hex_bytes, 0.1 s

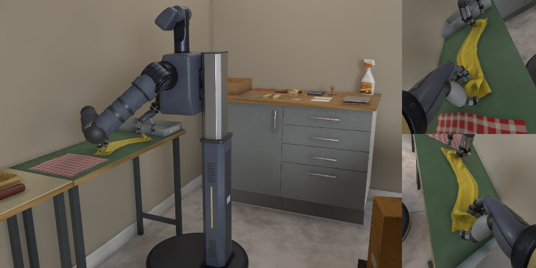R -324 551 2171, 0 100 0, -94 0 -33, 51, tips 15 14 125, 21 79 125, 4 80 125, -12 80 121, -27 82 109. L -511 551 1909, 0 100 -1, -10 -1 -99, 51, tips 15 -14 124, 21 -80 126, 4 -80 126, -13 -80 122, -27 -81 109. Base. Camera 585, 0 25 97, 100 2 0

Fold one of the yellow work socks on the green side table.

8008088277EF7F57F279480080080080080080080080080080080080080080080080380382781480280078F800800800800800800800800800800800800800800800800800800
